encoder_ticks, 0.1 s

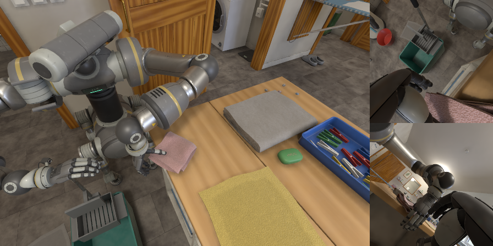R joints 140 71 -119 127 -147 -27 -140, 599 -76 26, 19 78 -60, 14 59 80, 45, tips 12 11 104, 18 68 105, 3 68 105, -11 69 102, -23 70 92. L joints -30 147 75 112 98 -84 -24, 635 114 -5, 12 66 -74, 12 73 67, 79, tips 13 8 104, 17 -82 106, 3 -86 106, -10 -86 102, -24 -84 88. Torso joints 64. Camera 982 64 563, -60 30 -74, 44 90 0
3638,2851,692,3492,375,1744,459,45,12,11,104,18,68,105,3,68,105,-11,69,102,-23,70,92,1712,3717,2896,3324,3165,1095,1780,79,13,8,104,17,-82,106,3,-86,106,-10,-86,102,-24,-84,88,64

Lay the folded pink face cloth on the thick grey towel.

3637,2851,692,3492,375,1744,458,45,12,12,104,18,67,105,3,68,105,-11,68,102,-23,70,92,1713,3717,2896,3324,3165,1095,1780,77,12,5,105,17,-86,105,3,-86,106,-10,-86,102,-24,-84,88,64
